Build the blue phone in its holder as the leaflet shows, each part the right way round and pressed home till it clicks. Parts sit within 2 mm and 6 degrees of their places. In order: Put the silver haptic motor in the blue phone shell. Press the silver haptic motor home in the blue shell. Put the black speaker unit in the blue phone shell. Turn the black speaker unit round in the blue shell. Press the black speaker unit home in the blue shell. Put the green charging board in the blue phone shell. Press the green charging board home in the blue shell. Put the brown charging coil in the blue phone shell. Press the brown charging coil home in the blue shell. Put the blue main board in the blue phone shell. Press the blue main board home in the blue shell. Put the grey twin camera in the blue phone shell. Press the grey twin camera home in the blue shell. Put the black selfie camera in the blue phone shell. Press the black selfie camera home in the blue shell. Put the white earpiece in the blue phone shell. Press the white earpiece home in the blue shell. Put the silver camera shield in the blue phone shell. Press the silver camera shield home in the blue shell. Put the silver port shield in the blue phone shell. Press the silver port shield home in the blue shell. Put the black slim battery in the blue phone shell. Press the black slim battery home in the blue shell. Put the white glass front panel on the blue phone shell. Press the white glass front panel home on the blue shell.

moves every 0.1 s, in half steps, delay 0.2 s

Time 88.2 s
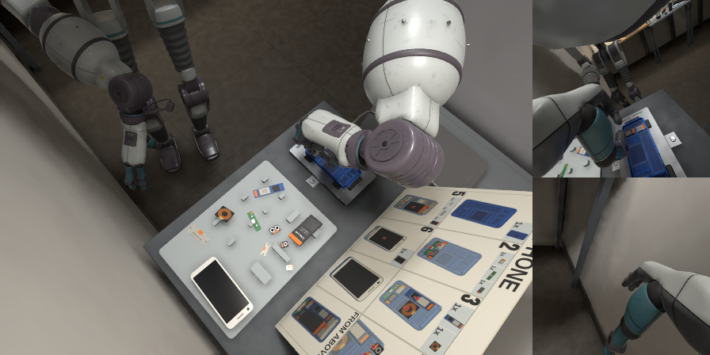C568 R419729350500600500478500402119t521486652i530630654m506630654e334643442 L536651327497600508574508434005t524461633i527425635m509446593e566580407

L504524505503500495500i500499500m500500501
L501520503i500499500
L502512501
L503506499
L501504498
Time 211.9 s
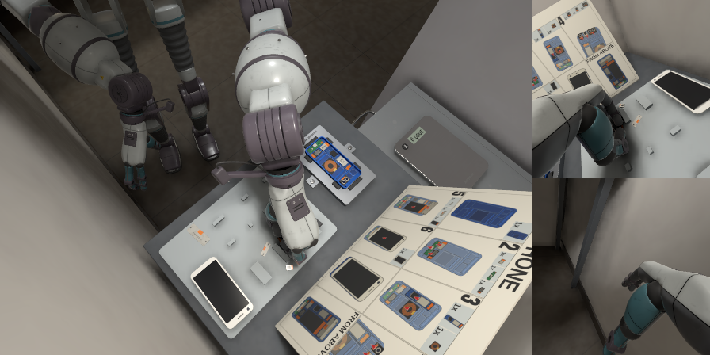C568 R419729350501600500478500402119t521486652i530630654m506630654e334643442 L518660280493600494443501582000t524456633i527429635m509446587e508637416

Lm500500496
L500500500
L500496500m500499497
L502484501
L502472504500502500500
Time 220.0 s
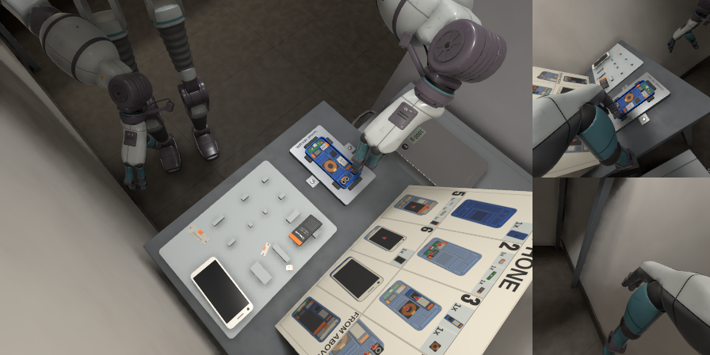C568 R419729350500600500478500402119t521486652i530630654m506630654e334643442 L569650326515599500575489566053t522492653i521392655m509445593e561606448

hold
L503504499
L502502501
L502500501
L500496500
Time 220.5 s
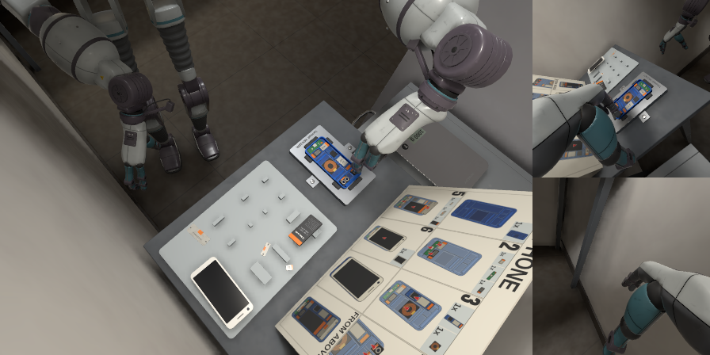C568 R419729350501600500478500402119t521486652i530630654m506630655e334643442 L569650325516599498579489560054t522492653i522391655m509445593e561605446

L500492500
L500484500
L500482500
L500488500
hold
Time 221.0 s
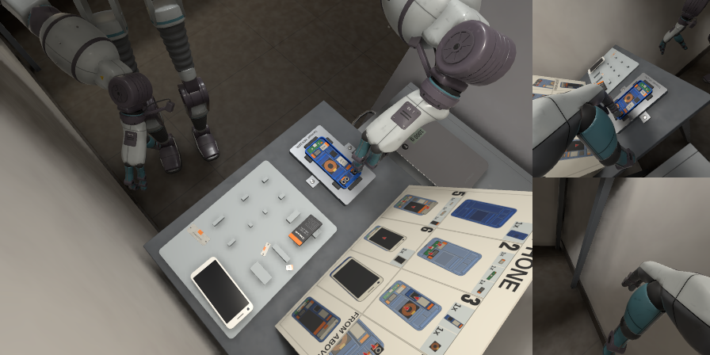C568 R419729350501600500478500402119t521486652i530630654m506630654e334643442 L569647325516599499579488560054t522492653i522391655m509445593e562604446

hold
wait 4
L500504500
L499510497
L499514497502500501500
L499514497
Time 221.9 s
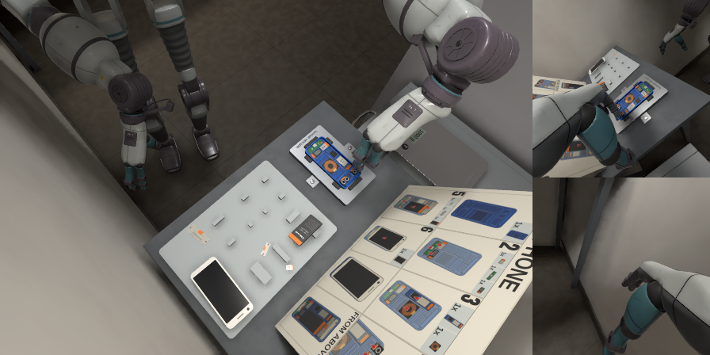C568 R419729350501600500478500402119t521486652i530630654m506630654e334643442 L569647325516599499579488560054t522492653i522391655m509445593e562604446

L500512500
L497510501
L499506502
Li500501500
Li500501500
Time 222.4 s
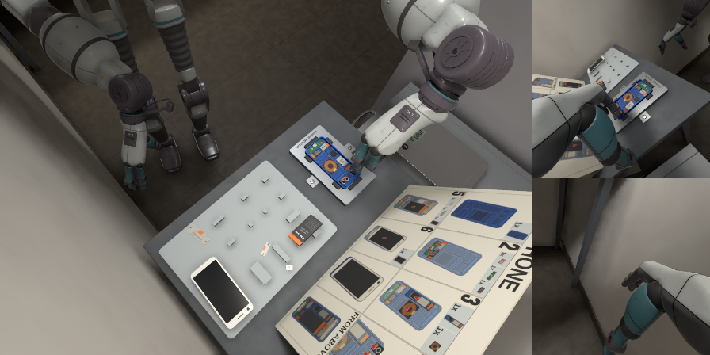C568 R419729350501600500478500402119t521486652i530630654m506630654e334643442 L569649325516599499579488560053t522492653i522391655m509445593e561605445

hold
L500504500
L501504498501504498500
L502504497501508498500
L502504497501510498500
L504504498500512500500
L505504496500512500500
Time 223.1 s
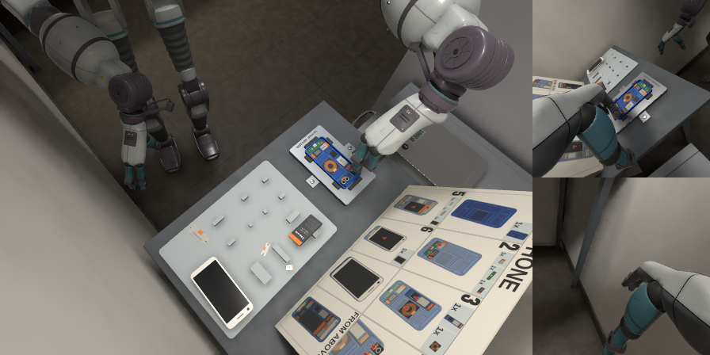C568 R419729350501600500478500402119t521486652i530630654m506630654e334643442 L569650324516599498581488557053t522492653i521392655m509445593e561605444

L505504496501512498500
L503504495501512498500
L503504495501512498500
L502504497501510498500i500500499
hold
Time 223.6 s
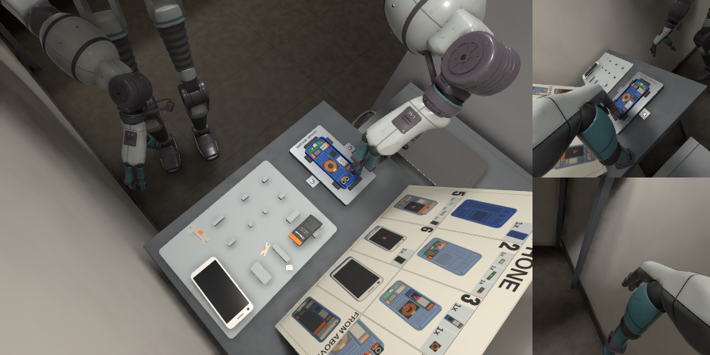C568 R419729350501600500478500402119t521486652i530630654m506630654e334643442 L570650323515599496587489549053t522492653i521392655m509445593e561604441

L502502501
L502500501i500501500
L500496500
L500492500i500501501
L500488500
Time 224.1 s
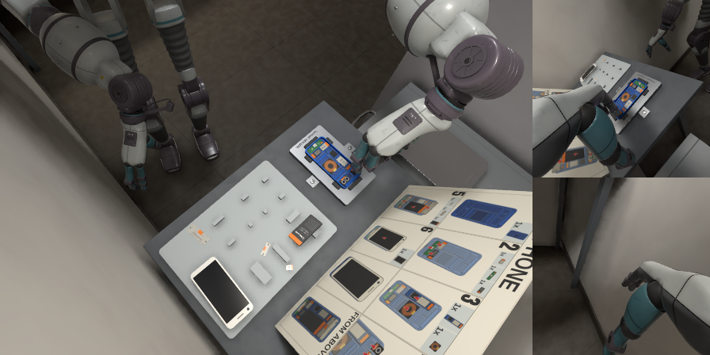C568 R419729350501600500478500402119t521486652i530630654m506630655e334643442 L570650323516599496588488546053t522492653i521392654m509445593e562603440

L500484500
L498484499
hold
hold
hold
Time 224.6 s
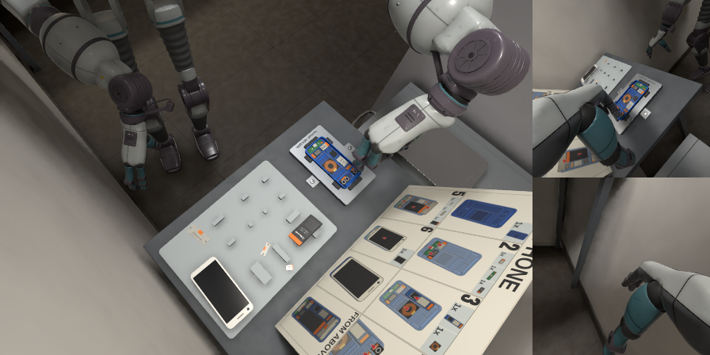C568 R419729350501600500478500402119t521486652i530630654m506630655e334643442 L570646323516599496588488546053t522492653i521392655m509445593e562602440

hold
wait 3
L500508500
L502516501
L502520501
L502514501
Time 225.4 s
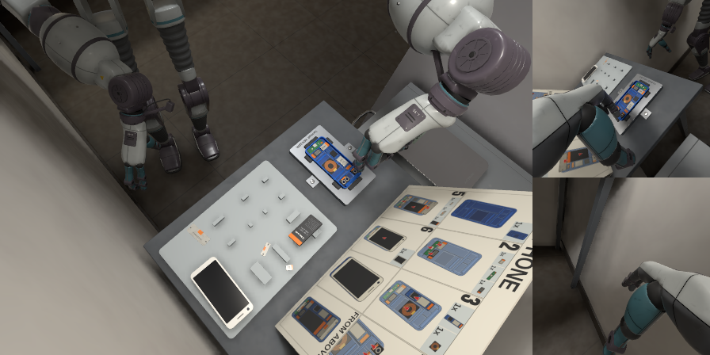C568 R419729350501600500478500402119t521486652i530630654m506630654e334643442 L570648323516599496588488546053t522492653i521392655m509445593e562603440

L500512500
L502514501
L502518501502500501500i500499500
L503524502
L502528501i501499500
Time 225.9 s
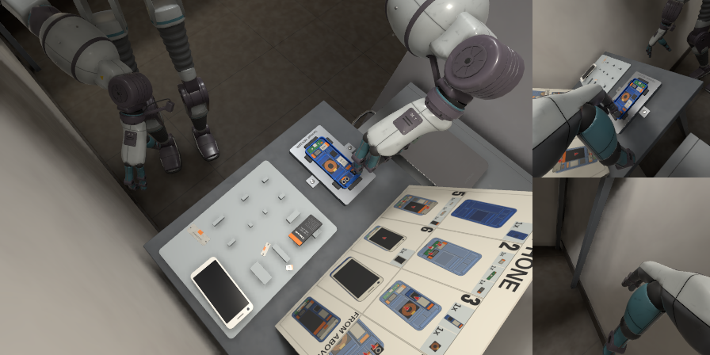C568 R419729350501600500478500402119t521486652i530630654m506630654e334643442 L570650323515599496588489546053t522492653i521393655m509445593e561603440

L503530502
hold
L503528502i502498501
L502528501504500493500
hold
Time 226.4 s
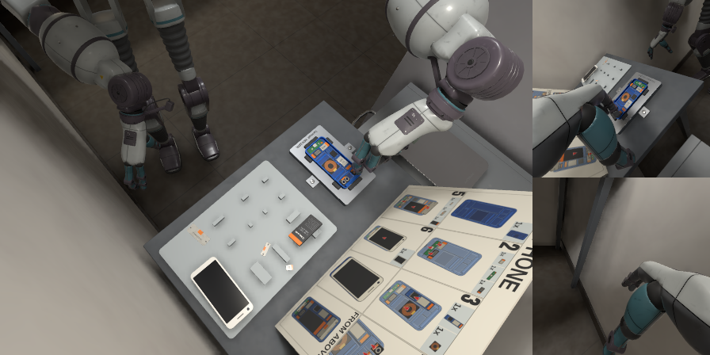C568 R419729350501600500478500402119t521486652i530630654m506630655e334643443 L570651323512599494588492546053t522492653i520393654m509445593e561604440

hold
L502506501i503497501
L499486497507494492500
L484472481509478493500
L465462465508458495500
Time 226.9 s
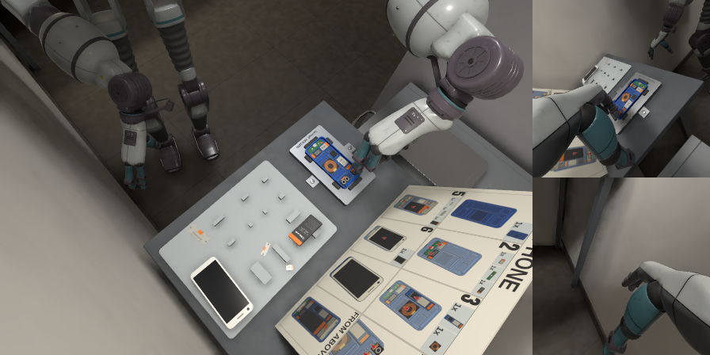C568 R419729350500600500478500402119t521486652i530630654m506630655e334643443 L570650323513599495588491547054t522493653i522391655m509445593e561604440

L448472455508442498500i499501500
L444490450507434500500i498501499
L443502447505430503500
L444504446504430505500e460540474
L443502447504430505500
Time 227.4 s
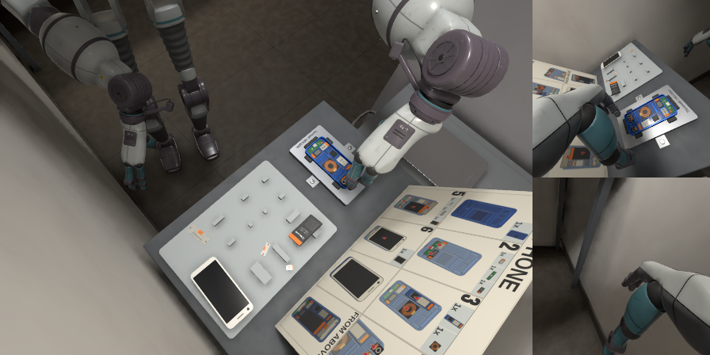C568 R419729350501600500478500402119t521486652i530630654m506630654e334643442 L559645313512599508556486582053t522493653i522392655m509445593e557608436

L442502449504430505500
L444502450502430504500
L442504449501430505500
L444504450501430505500
L444502450500432504500
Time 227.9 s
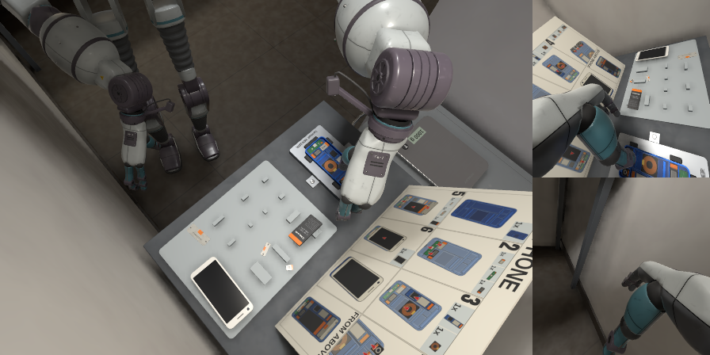C568 R419729350500600500478500402119t521486652i530630654m506630654e334643442 L544645300499599515500485599053t522493653i521392654m509445593e546617426

L444502450500432504500
L443502452499430506500
L443502452499430506500
L443502452498430503500
L443504452498430503500
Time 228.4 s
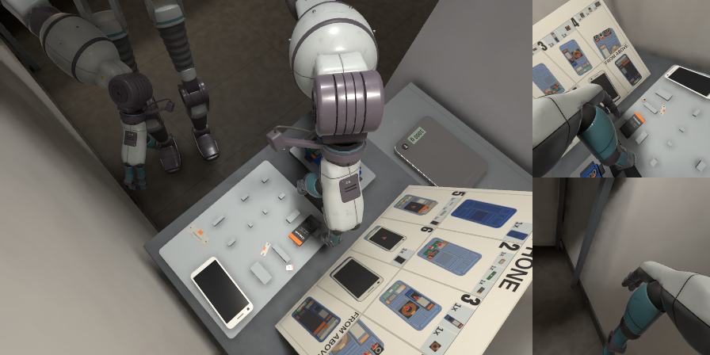C568 R419729350500600500478500402119t521486652i530630654m506630655e334643442 L530644287484598509445483582053t522493653i521392654m509445593e528625413

L441504451496430502500
L440504452496430502500e442494437
L439502454496432502500e474476438
L447500459497436501500e494466440
L454504463497442501500e476476443
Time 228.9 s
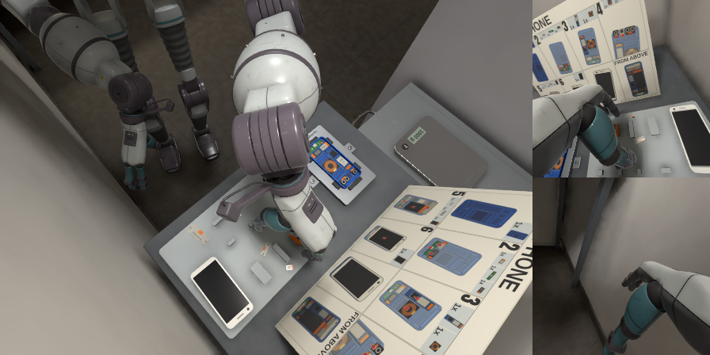C568 R419729350501600500478500402119t521486652i530630654m506630655e334643442 L515644275478597493409482537053t522492653i521392654m509445593e512626397

L464502471497456501500e462486454
L471500478497470501500e461494467
L483500490500484500500
L495502497500494500500
hold
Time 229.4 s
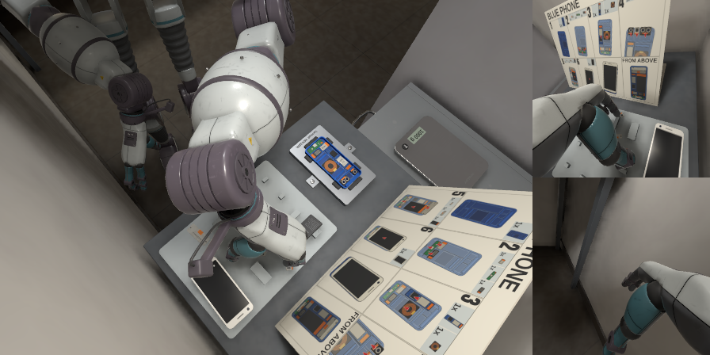C568 R419729350501600500478500402119t521486652i530630654m506630655e334643442 L506645268481597484402481504053t522492653i521392654m509445593e505622387

hold
hold
hold
hold
hold
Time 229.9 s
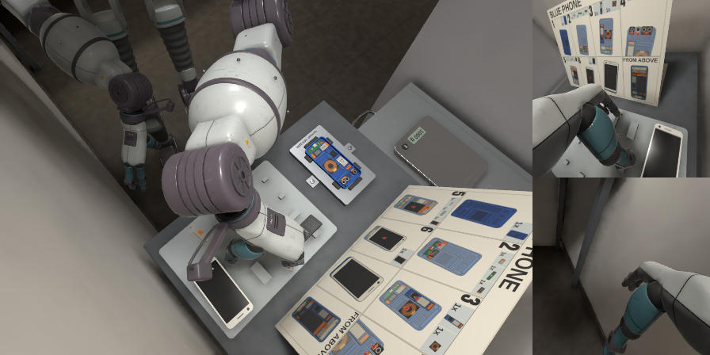C568 R419729350501600500478500402119t521486652i530630654m506630654e334643442 L507645268481597484402481504053t522492653i521392654m509445593e505622387

L501516494
L500530488
L499536486
L499528490500498500500
L499518495
L500510500
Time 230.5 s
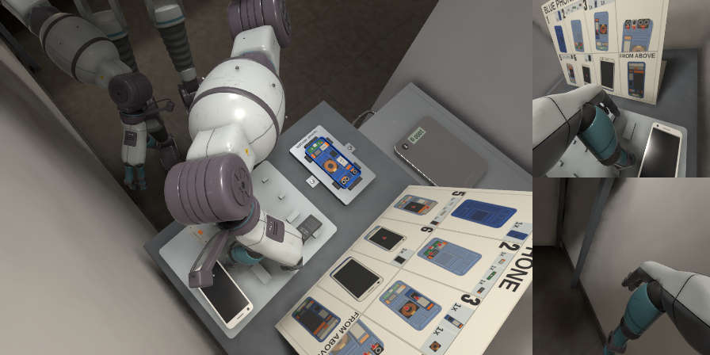C568 R419729350500600500478500402119t521486652i530630654m506630655e334643442 L507650266481597484402481504053t522492653i521392654m509445593e503623386

L504504500
L511502502
L515502502
L517500503
L517500503
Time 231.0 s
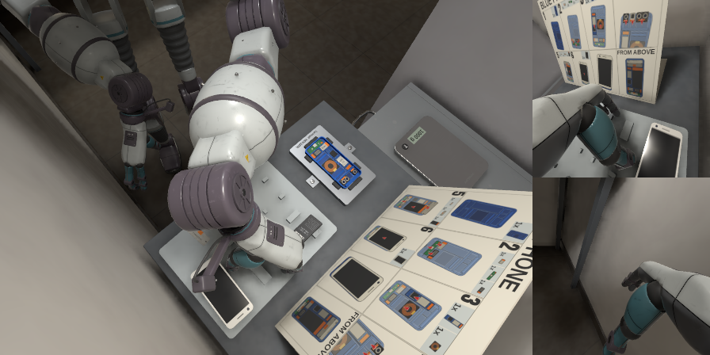C568 R419729350501600500478500402119t521486652i530630654m506630654e334643442 L508652265481597484402481503053t522492653i521392654m509445593e504623387

L513500501
L504498500
L498492499
L496480500
L498468499
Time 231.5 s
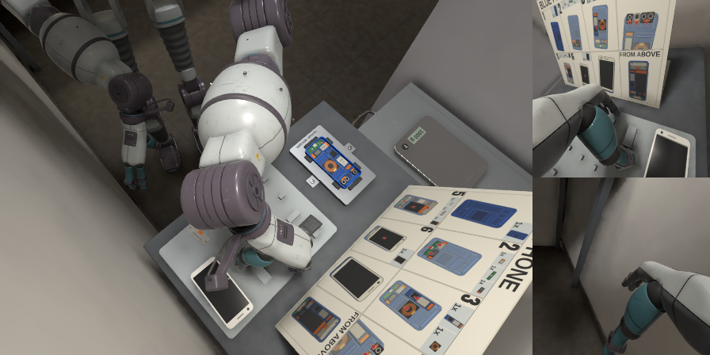C568 R419729350501600500478500402119t521486652i530630654m506630654e334643442 L511652266481597484402481503053t522492653i521392654m509445593e505623387

L500466500e511490493
L500472500
L500486500
hold
L500500500
